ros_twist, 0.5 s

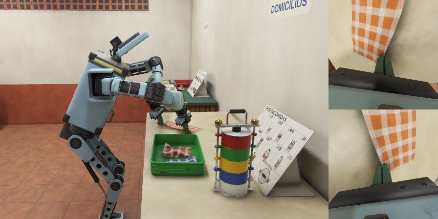R 558 -146 25, 29 29 -91, 66 63 41, 2. L 405 16 27, 31 28 -91, -66 -62 -42, 2. Base. Camera 264 -1730 580, 9 96 -25, 100 -9 0

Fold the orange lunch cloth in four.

right_twist: {linear: {x: -0.003, y: -0.003, z: 0.000}, angular: {x: 0.02, y: -0.02, z: 0.00}}
right_gripper: {position: 0.003}
left_twist: {linear: {x: -0.002, y: -0.003, z: 0.000}, angular: {x: 0.00, y: 0.00, z: 0.00}}
left_gripper: {position: 0.005}
cmd_vel: {linear: {x: 0.000, y: 0.000}, angular: {z: 0.000}}
